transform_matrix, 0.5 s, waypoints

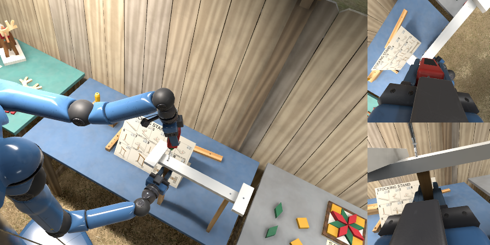R 611 -263 345, 92 39 0, 39 -92 0, 23. L 601 -269 599, 24 -16 -96, -59 -81 -1, 46. Base. Camera 91 -745 1544, 48 42 -77, 78 -61 15
right matrix: -0.001 0.385 0.923 0.611 0.001 -0.923 0.385 -0.263 1.000 0.001 0.000 0.345; gripper: 0.023
left matrix: 0.774 -0.586 0.241 0.601 -0.562 -0.810 -0.165 -0.269 0.292 -0.008 -0.956 0.599; gripper: 0.046
base: 0.000 0.000 0.000

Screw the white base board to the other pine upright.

right matrix: -0.002 0.386 0.923 0.607 0.001 -0.923 0.386 -0.257 1.000 0.002 0.002 0.346; gripper: 0.000
left matrix: 0.773 -0.586 0.244 0.600 -0.561 -0.810 -0.170 -0.269 0.297 -0.006 -0.955 0.600; gripper: 0.036
